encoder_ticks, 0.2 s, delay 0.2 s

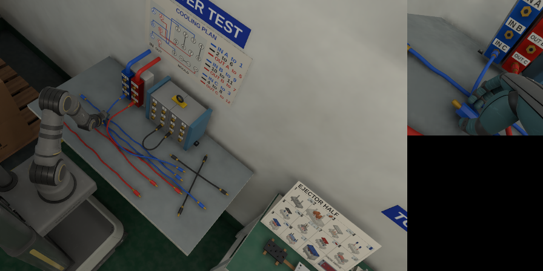R joints -33 38 -8 128 5 -29 28, 444 193 18, 7 27 -96, 100 1 7, 25, tips 12 21 104, 18 58 105, 4 58 104. Torso joints 574. Base. Camera -60 -570 1392, 50 19 -84, 61 -77 19
1668,2483,1963,3504,2110,1715,2363,25,12,21,104,18,58,105,4,58,104,574,0,0,2048

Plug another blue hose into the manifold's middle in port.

1701,2488,1968,3512,2073,1706,2374,24,13,20,104,18,58,105,3,57,105,574,0,0,2048
